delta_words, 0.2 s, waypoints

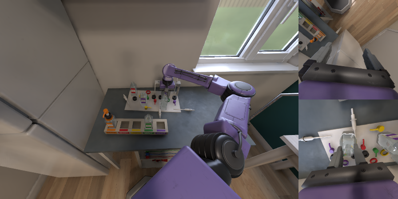R 117 514 529, 0 100 0, -100 0 1, 33. L -399 120 26, 0 100 0, -79 0 -61, 94. Base. Head -38 46. Camera 653, 0 72 69, 100 0 0

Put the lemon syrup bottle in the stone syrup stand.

R right 0 close 11 L right 0 B500500500
